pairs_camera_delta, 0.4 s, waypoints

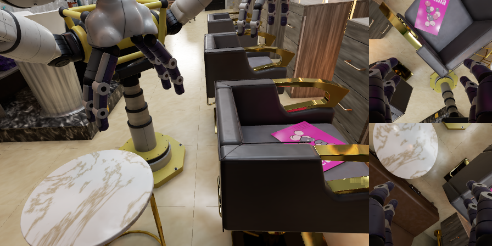R -121 -61 596, 10 84 53, 74 -42 53, 202, tips 29 -117 235, 29 116 235, -29 116 235, -29 -116 235. L 322 -399 928, 10 84 54, -74 42 -52, 189, tips 29 108 236, 29 -107 236, -29 -107 236, -29 107 236. Camera 662, -10 -84 -54

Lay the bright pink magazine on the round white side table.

R: position x=-45 y=+27 z=-30 rotation rx=+0.2 ry=+0.1 rz=+0.0 index index_x=+0 index_y=+0 index_z=+0 middle middle_x=+0 middle_y=+0 middle_z=+0 | L: position x=+37 y=+87 z=-14 rotation rx=+0.1 ry=-0.2 rz=-0.1 grip=-2 thumb thumb_x=+0 thumb_y=-1 thumb_z=-1 index index_x=+0 index_y=+2 index_z=-1 middle middle_x=+0 middle_y=+2 middle_z=-1 ring ring_x=+0 ring_y=-2 ring_z=-1
